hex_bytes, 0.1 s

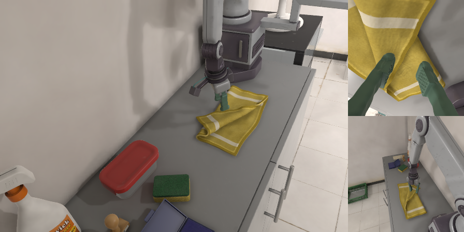R 95 544 702, 15 97 20, -25 -16 96, 33. Camera 1434, -7 64 76, 99 11 0

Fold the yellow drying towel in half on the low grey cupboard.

88980D8228937E2899ABF
